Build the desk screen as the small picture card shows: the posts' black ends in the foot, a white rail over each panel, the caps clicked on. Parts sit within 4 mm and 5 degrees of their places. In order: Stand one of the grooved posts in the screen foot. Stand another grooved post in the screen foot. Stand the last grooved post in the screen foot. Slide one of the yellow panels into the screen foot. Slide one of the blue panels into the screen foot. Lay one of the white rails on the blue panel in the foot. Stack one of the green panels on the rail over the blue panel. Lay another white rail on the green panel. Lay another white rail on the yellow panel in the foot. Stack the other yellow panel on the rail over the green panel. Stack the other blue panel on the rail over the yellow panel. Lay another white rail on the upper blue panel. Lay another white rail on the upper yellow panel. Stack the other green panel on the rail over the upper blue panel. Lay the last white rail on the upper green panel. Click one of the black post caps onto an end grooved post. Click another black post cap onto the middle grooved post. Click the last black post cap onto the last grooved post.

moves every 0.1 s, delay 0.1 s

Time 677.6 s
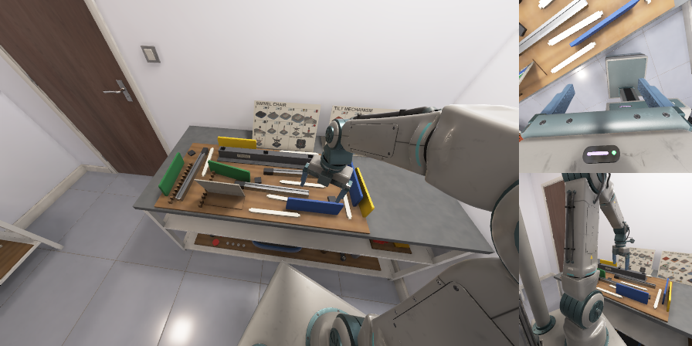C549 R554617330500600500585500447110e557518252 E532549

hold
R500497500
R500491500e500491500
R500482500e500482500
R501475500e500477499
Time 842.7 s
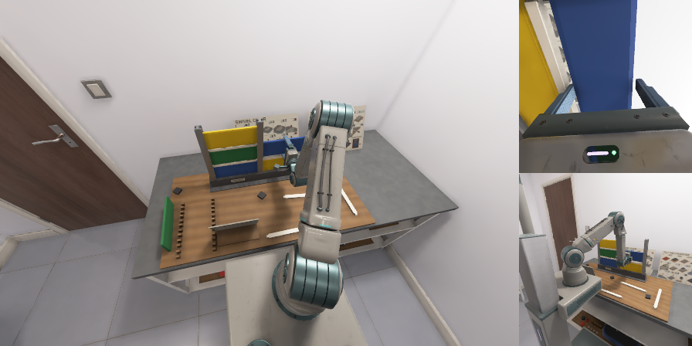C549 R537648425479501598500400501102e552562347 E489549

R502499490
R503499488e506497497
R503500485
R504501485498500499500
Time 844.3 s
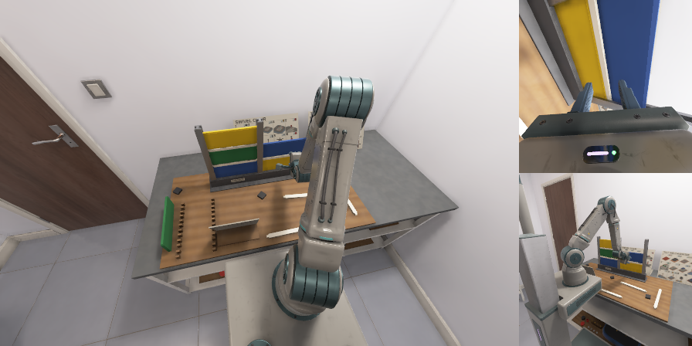C549 R545656406494556583497417556044e546539329 E489549

R512515486480502499500
R514515486480501499500
R515515486481501499500
R515516486481500499500
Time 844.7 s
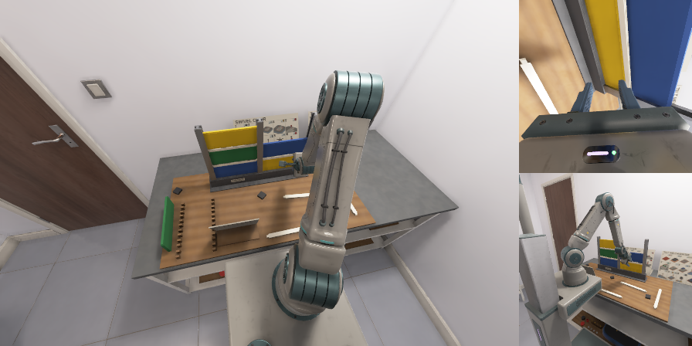C549 R550662401497577564497436577044e549537326 E489549

R516517486480500500500
R518516486480500500500
R519515486480499499500
R517514485481498499500
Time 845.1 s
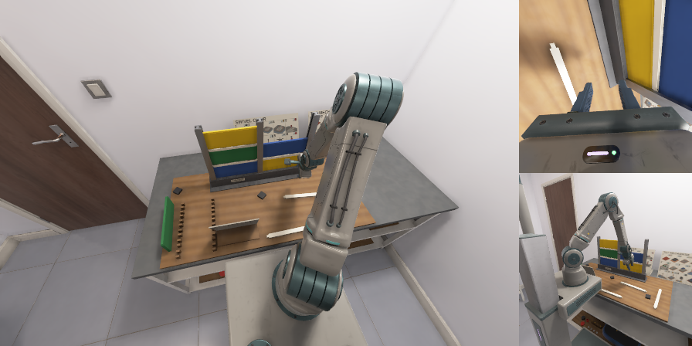C549 R557668395498591541496459591044e560540326 E489549

R516513485481498499500e520513506
R516512485482498499500
R515511487483497499500
R514510488485497499500
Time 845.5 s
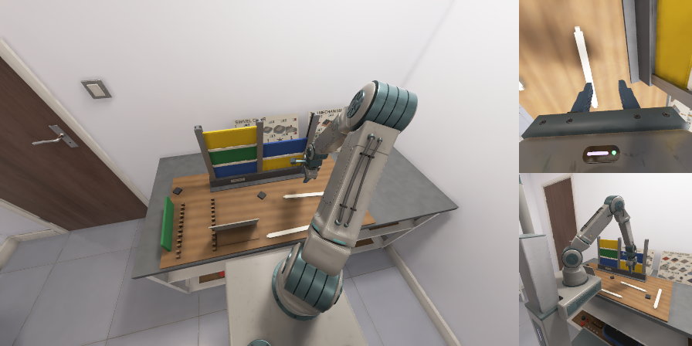C549 R564674389499599515493485599044e567546329 E489549

R512508489488498499500
R509506491493499499500
R507505494496499500500
R504503497
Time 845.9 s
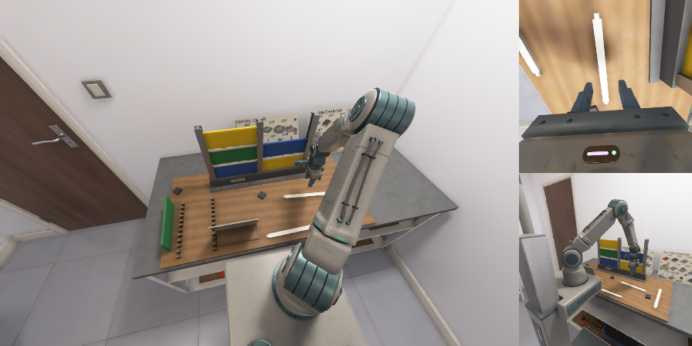C549 R569677385500600501490500599044e570549331 E489549

hold
hold
hold
R498504500
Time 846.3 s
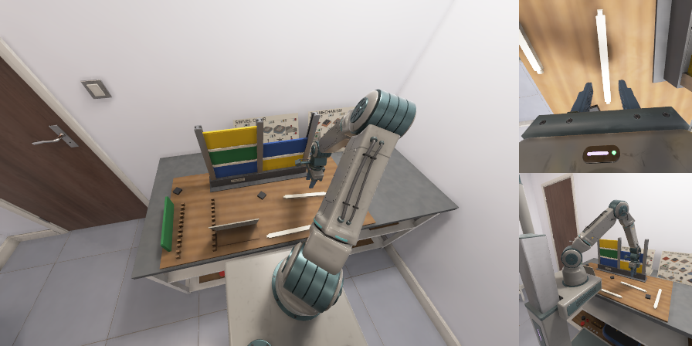C549 R569677384500600500489500599044e571549331 E489549

R496511499
R492522499500500499500
R490531499
R490537499
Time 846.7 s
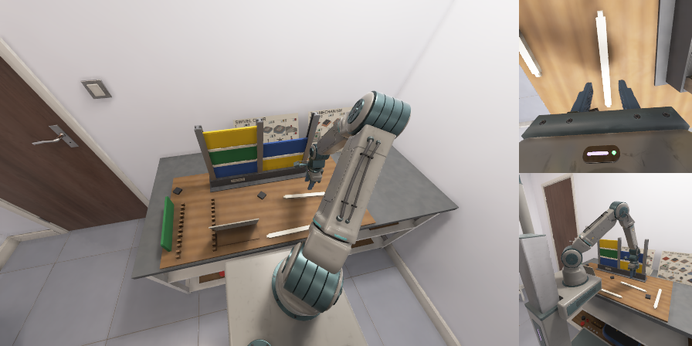C549 R567684384501600500490500599044e569554336 E489549

R492539499500501500500
R495536499
R497531499
R499525499
